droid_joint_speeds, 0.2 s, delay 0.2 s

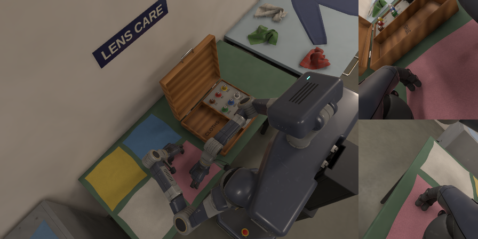R joints -4 43 -82 90 44 -59 -2, 270 196 14, 0 1 -100, 1 100 1, 71, tips 15 4 124, 24 90 125, 6 90 125, -10 40 66, -21 39 60. L joints 56 44 -71 81 77 -86 -75, 450 188 14, 0 -1 -100, 0 100 -1, 71, tips 15 -4 124, 24 -90 125, 6 -90 125, -10 -40 66, -22 -39 59. Torso joints 576. Base. Camera 58 409 1224, 39 -30 -87, -75 -66 -11

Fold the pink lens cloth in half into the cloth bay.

[0.00, 0.00, 0.00, 0.00, 0.00, 0.00, 0.00, 0.57, 0.000, 0.011, 0.000, 0.000, -0.023, 0.000, 0.000, -0.011, 0.001, 0.000, 0.000, 0.000, 0.000, 0.000, 0.000, 0.00, 0.00, 0.00, 0.00, 0.00, 0.00, 0.00, 0.53, 0.000, -0.020, 0.000, 0.000, 0.023, 0.000, 0.000, -0.049, -0.002, 0.000, 0.000, 0.000, 0.000, 0.000, 0.000, 0.000, 0.000, 0.000, 0.00]
